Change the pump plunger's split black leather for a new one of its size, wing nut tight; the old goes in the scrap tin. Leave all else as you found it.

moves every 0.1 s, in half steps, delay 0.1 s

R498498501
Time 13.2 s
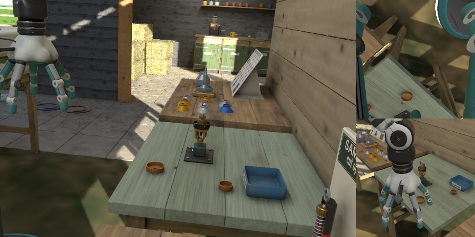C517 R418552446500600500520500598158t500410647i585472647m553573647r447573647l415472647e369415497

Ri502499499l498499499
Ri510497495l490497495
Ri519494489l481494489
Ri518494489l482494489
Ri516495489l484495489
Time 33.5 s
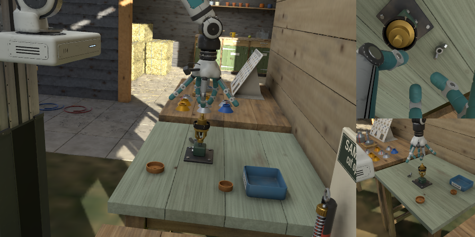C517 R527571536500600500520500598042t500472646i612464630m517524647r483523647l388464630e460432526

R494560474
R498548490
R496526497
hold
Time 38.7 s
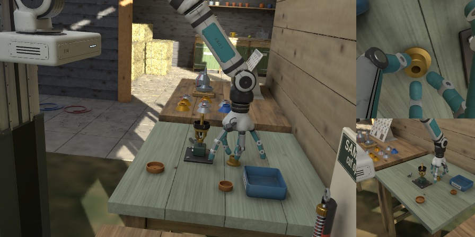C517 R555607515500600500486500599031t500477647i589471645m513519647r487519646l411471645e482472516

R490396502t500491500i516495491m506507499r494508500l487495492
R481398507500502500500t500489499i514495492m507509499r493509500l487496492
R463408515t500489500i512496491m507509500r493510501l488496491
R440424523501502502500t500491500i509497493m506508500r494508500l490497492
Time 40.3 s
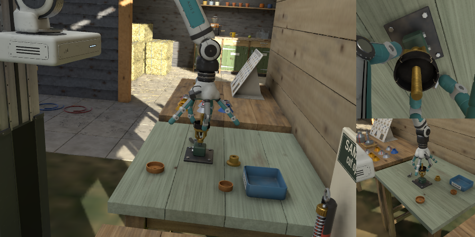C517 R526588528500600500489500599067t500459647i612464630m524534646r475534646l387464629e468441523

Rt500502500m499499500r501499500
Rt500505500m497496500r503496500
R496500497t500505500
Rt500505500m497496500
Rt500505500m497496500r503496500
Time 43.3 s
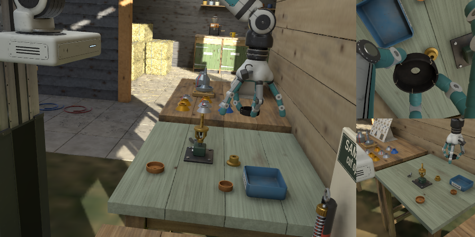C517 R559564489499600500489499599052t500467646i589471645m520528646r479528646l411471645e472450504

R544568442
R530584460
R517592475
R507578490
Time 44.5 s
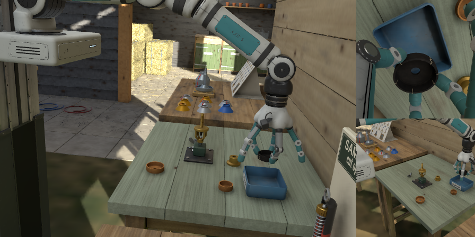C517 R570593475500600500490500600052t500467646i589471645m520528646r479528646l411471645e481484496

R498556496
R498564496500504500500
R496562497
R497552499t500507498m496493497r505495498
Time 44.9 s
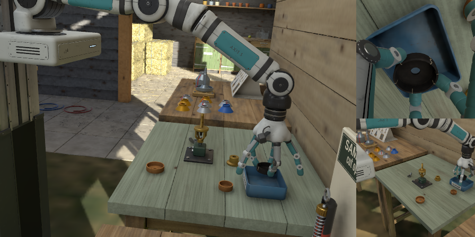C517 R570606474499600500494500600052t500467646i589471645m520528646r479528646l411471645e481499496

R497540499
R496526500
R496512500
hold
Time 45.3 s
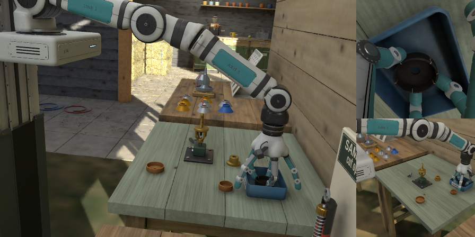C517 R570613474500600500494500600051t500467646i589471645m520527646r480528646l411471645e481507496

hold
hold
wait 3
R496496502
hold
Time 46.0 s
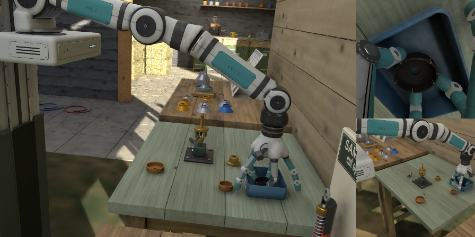C517 R570614474500600500494500600051t500467646i589471645m520527646r480528646l411471645e480507496

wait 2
Rt500504499m498497499r502498500
R496494500t500500499m500499500r500499500
Rt500499500m500501500r500501500
R497490499m500501500r500501500
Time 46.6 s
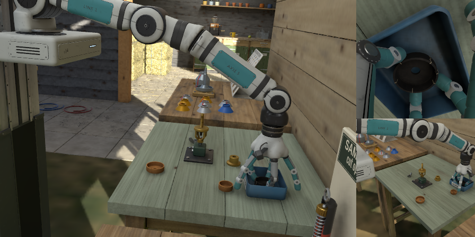C517 R570614474500600500494500600053t500466647i589471645m520527646r479528646l411471645e481507496

R496474500t500499500m500501500r500501500
R493456499t500499500i502499499m501501500r499501500l498499499
R479450503t500494500i504499498m503504500r497504500l496499498
R462456509t500494500i514495493m503505500r496505500l487496492
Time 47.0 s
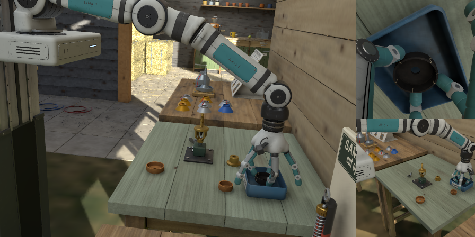C517 R570609474500600500494500600056t500464647i589471645m521529646r479530646l411471645e481499496

R445470515i516495491r497504500l487496492
R429488518i513496491r499501500l487496492
R417496521i506498495l490496492
R407498523i505498496l491497492
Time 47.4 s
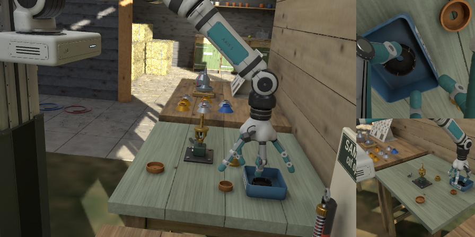C517 R559603477500600500494500600067t500458647i605466637m524533647r475534646l397467637e480477497

R400498527l493498494
R398498528
R397500526i504499497
R397500526i504499497
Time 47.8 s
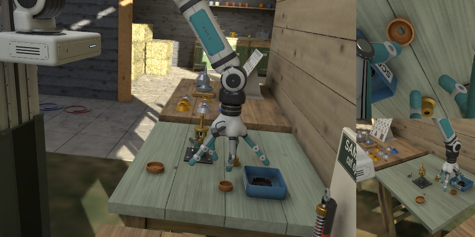C517 R536602484501600499494501600067t500458647i608465634m524534647r476534646l387464629e474457498

R399498525i504499496
R400498527i503499497
R400500527i503499497
R402502526
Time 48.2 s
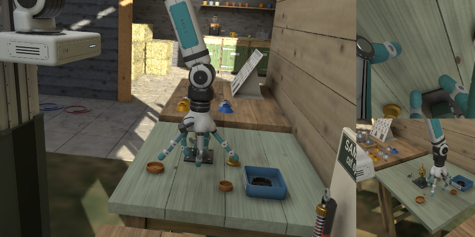C517 R517602489501600500494501600067t500458647i610464632m524534647r476533646l387464629e471449500

R405504524
R409508522i503499497
R421512519
R444520513
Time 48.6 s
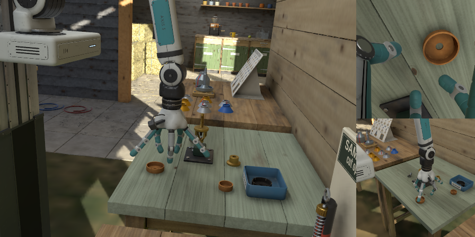C517 R496604495500600500494501600067t500458647i611464631m524534647r476533646l387464629e467443501

R466522507
R486512502
R496502500
hold
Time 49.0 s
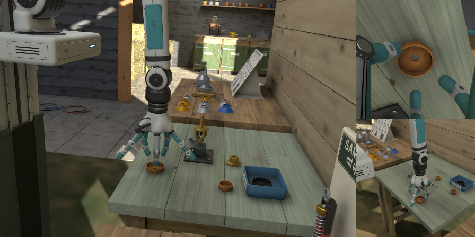C517 R488608497500600500494500600067t500458647i611464631m524534647r476533646l387464629e469445501

hold
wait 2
R499500498
R501500497
hold
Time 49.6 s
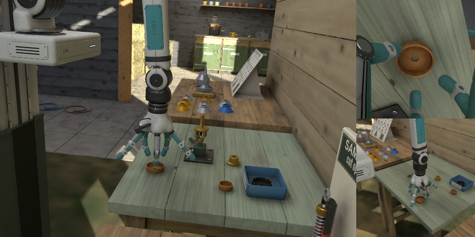C517 R488608497500600500494500600067t500458647i611464631m524534647r476533646l387464629e469445501

hold
R496514497
R496530497502500499500
R496534497
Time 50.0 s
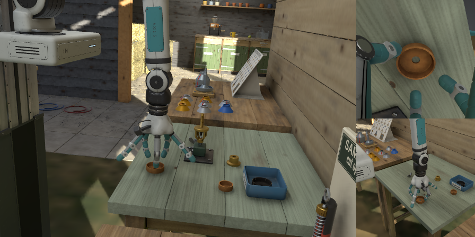C517 R488610496500600500494500600067t500458647i611464631m524534647r476533646l387464629e469446501

R497528499
R497516499
hold
hold
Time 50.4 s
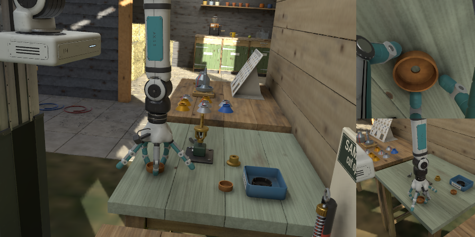C517 R488615496500600500494500600067t500458647i611464631m524534647r476533646l387464629e472452500

hold
R497500499t500504500i501499498m498497500r502498500
R497502499t500505500m497496500r503496500
Rt500505500
Rt500505500m497496500r502496500
Rt500505500m497496500r502496500
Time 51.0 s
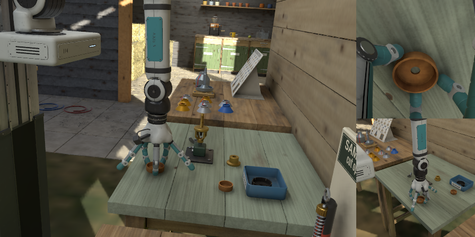C517 R488616496500600500494500600058t500463647i609464633m522530647r478530646l387464629e473452499

Rt500505500i504499496m497496500r503496500
Rt500502499m499499499r501499499
Rt500505497i503500497m498496498r502497498l502500502
Rt500508496i500501500m496494497r504495497l506502505
Rt500509497i496501503r505494498
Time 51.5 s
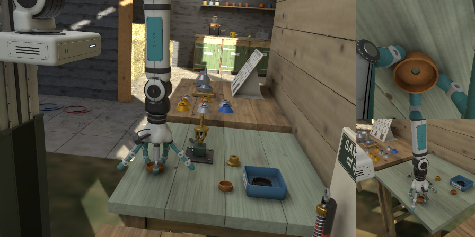C517 R488616496500600500494500600054t500466647i608465633m521529647r479529646l387464629e473452499

R499494498i495501504l506502505
R499488498i496501503m496494498l506502505
R497470499i498501501l506502505
R498452501l506502504
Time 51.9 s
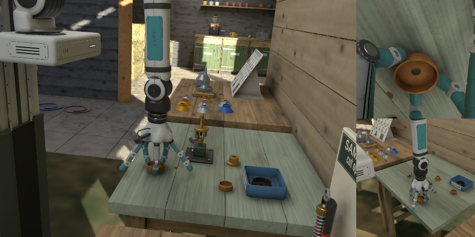C517 R488615496500600500494500600052t500467646i601467639m520528646r480528646l394466635e472452500

R502428504l506502504
R508412507i502499499l506502504
R518406514l507502504
R526410523
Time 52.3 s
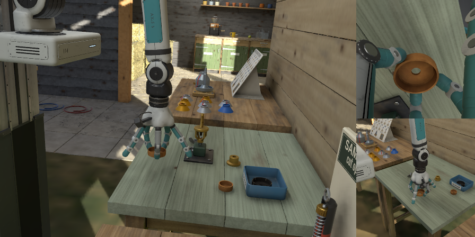C517 R489600497500600500494500600052t500467646i596469642m520528646r480528646l402468641e464439502

R538418533
R548428542l503501501
R559442550
R566454556500500500500m495494498l503501501
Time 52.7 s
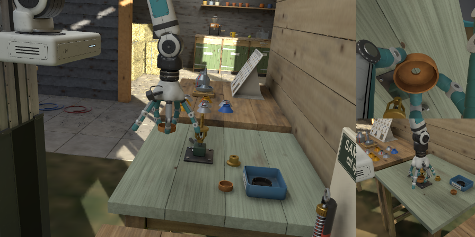C517 R499581506500600500494500600052t500467646i599468640m520528646r480528646l408470644e454426512

R569466558
R572476559
R572486559
R567490559
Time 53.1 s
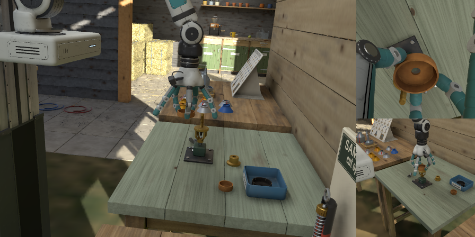C517 R515574519500600500494500600052t500467646i599467640m520528646r480528646l410471645e457429519

R552496546
R536498530
R518498514
hold
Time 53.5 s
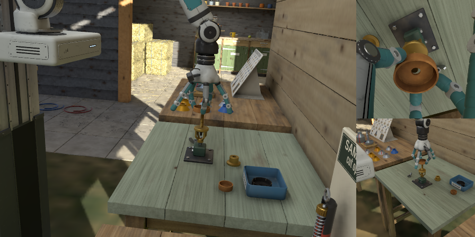C517 R525574528500600500494500600052t500467646i599467640m520528646r480528646l410471645e460432522

hold
hold
hold
hold
R496502497
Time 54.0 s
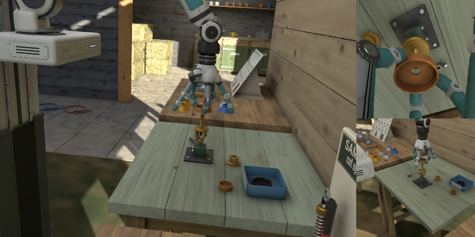C517 R526574528500600500494500600052t500467646i599467640m520528646r480528646l410471645e461433523

R496508497
R496512497
R499512498
R499520498
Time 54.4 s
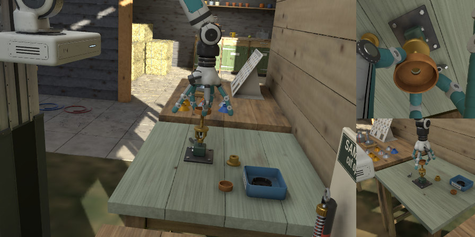C517 R526576528500600500494500600052t500467646i599467640m520528646r480528646l410471645e462434523

R497530499
R497540499
R497546499
R499538498
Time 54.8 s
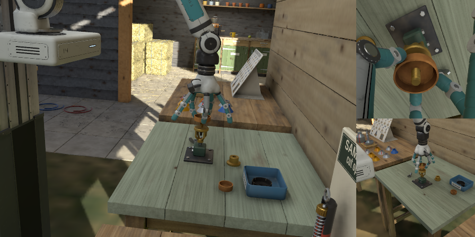C517 R526584528500600500494500600052t500467646i599467640m520528646r480528646l410471645e465438523

R496524497
R496510497
hold
hold
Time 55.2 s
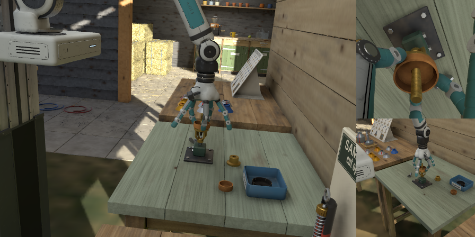C517 R526589528500600500494500600052t500467646i599467640m520528646r480528646l410471645e468442523

R497498499t500505498m497496498r503496498
Rt500502499m499499499r501499499
R497496499t500499500m500501500r500501500
R497492499r500501500
R497472499t500499500m500501500r500501500
R499452498m501501500r499501500
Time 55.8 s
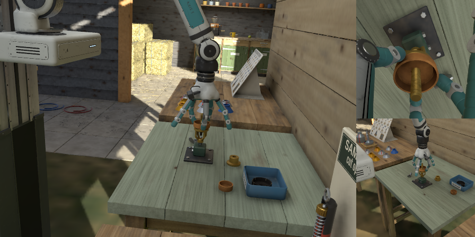C517 R526587528500600500494500600055t500465646i599467640m520529646r479529646l410471645e468441523

R510436493t500497500m502502500r498502500
R524432485t500496500m502503500r498503500
R554452473t500497500r499502500
R579482461i502499498m501501500l496499498
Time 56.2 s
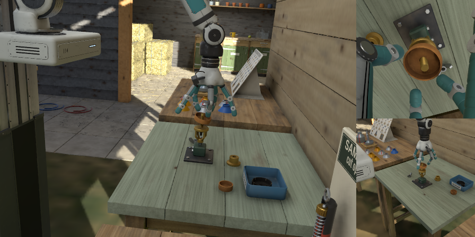C517 R532574525501600500493500600062t500462646i599467640m523532646r477532646l410471645e463436521

R588512457t500499500i507498495l487496492
R583536461i510497492l484495490
R565562470t500499500i509497493r499500500l485495490
R546582476i507498494l489496492
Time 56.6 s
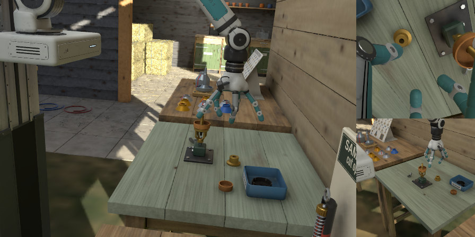C517 R550581517499600500493500600063t500461646i608465634m523532646r477532646l396466636e474451517

R528594485i505499496l492497494
R514594491i503499497
R503578496
R499554498l499500499
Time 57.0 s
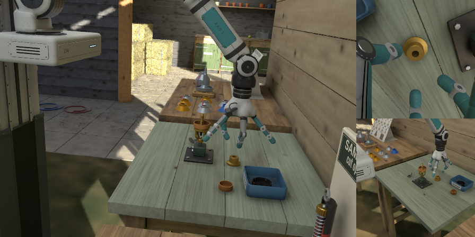C517 R555599515499600500494500600063t500460646i612464630m523532646r476532646l388463630e480465516

R497526499
R497506499
hold
Rl498499498
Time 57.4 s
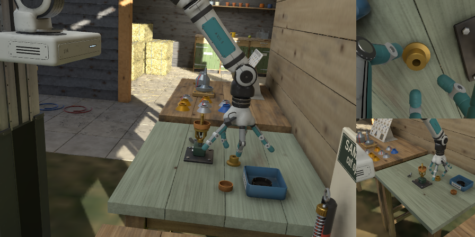C517 R555605515500600500494500600063t500460646i613463629m523532646r476532646l389464631e481470516

R497500499t500501500m499499500r501500500
R497514499t500505500m497496500r503497500
R496528497t500508500m495493500r505494500
R496532497t500510500m495492500r506492500
R497526499t500503499i499500501m499497499r501498499l501500500
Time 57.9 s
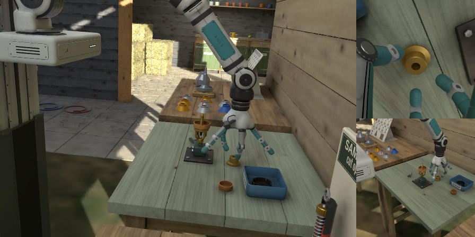C517 R555608515500600500494500600056t500465646i613463629m521529647r479530646l387463629e482473516

R496514500t500500501i501500500m500499500r499500500l500501500
R497504499t500502500m499498500r501499500l500500499
Rr502498501
Rr502497501
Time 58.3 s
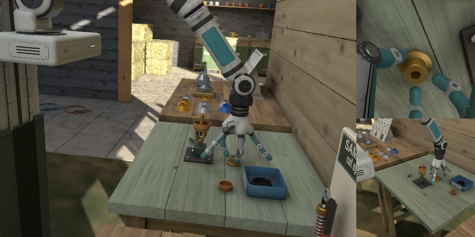C517 R555612515500600500494500600048t500469647i613463629m519525646r480527646l390465632e483476516

Rr500499500
Rr501499500
R497500499t500504500m497497500r503497500
Rr503496500
Rt500504500m497496500r503496500
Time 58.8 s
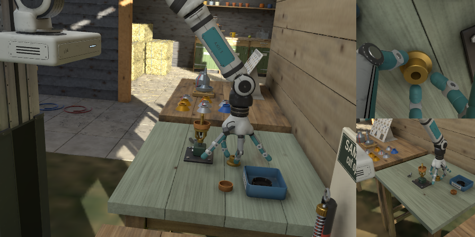C517 R554613515500600500494500600039t500473646i612464630m516522646r483523647l391465633e483477516

Rt500504500m497496500r503495500
Rt500504500m497496500r503496500
Rt500504500m497496500r503495500
Rt500499500m500499500r503495500
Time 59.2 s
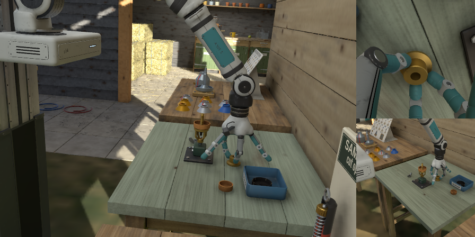C517 R555613515500600500494500600030t500477646i612464630m513519647r486519647l391465633e483477516

Rt500502498m498498498r502497498l496499497
R499498498t500506497i498500502m497495497r503496497l498500499
R499494498t500509496i494502505m496495497r503496496l503501502
R497486499t500507497i492502507m497496498r502497497l507502505
